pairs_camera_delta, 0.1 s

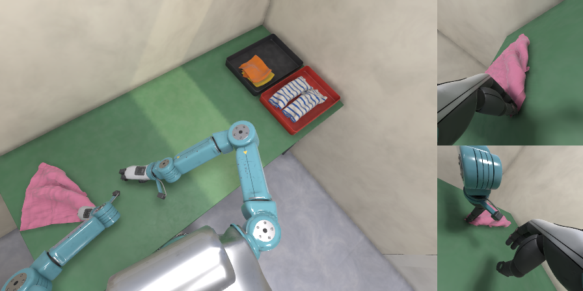R -341 136 996, -37 33 87, -92 -27 -29, 40, tips 15 19 124, 21 74 125, 4 75 125. L -514 290 1036, -13 39 91, 99 11 9, 0, tips 13 -43 125, 17 -50 125, 5 -48 125. Base. Camera 1939, 13 -39 -91

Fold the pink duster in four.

R: position x=+7 y=+1 z=+2 rotation rx=-0.1 ry=+0.1 rz=-0.8 grip=-1 thumb thumb_x=+0 thumb_y=+0 thumb_z=+0 index index_x=+0 index_y=+1 index_z=+0 middle middle_x=+0 middle_y=+0 middle_z=+0 | L: position x=+16 y=+1 z=+4 rotation rx=-0.1 ry=-1.2 rz=-2.2 thumb thumb_x=+4 thumb_y=-20 thumb_z=-7 index index_x=+2 index_y=+13 index_z=-6 middle middle_x=+0 middle_y=+5 middle_z=-2 | base forward=+0 left=+0 turn_left=+0.0
